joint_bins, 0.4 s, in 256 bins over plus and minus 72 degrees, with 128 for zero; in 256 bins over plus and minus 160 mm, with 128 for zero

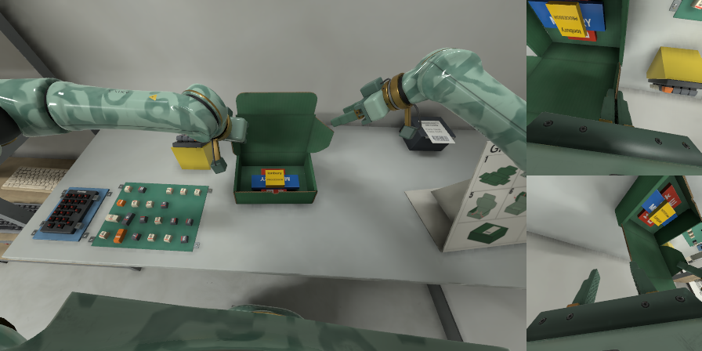R joints 72 44 -60 93 102 -73 9, 596 -154 222, 38 54 -75, -81 59 2, 54. L joints 93 39 -98 118 71 -88 108, 532 130 183, 61 -6 -79, 8 100 -1, 2. Torso joints 333. Base. Head 6 54. Camera 140 7 559, 58 6 -81, 11 -99 0

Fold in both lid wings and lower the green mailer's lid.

117 106 143 77 177 106 43 126 128 128 128 128 128 128 128 0 128 128 128 128 128 128
